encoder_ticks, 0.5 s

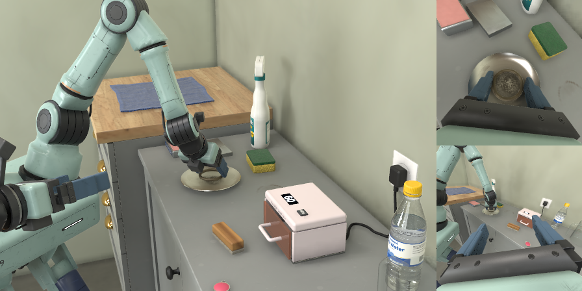R joints 14 17 1 99 60 87 36, 362 -110 267, 0 99 -13, 96 4 29, 94. L joints -8 14 -29 132 100 -50 152, 204 432 37, -14 64 -76, 97 23 1, 67. Torso joints 283. Camera 1049 -619 670, -57 73 -39, 80 60 -4
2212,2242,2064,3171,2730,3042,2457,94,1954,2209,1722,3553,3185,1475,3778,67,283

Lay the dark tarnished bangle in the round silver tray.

2212,2242,2064,3171,2730,3042,2456,94,1962,2238,1721,3553,3179,1492,3806,84,283
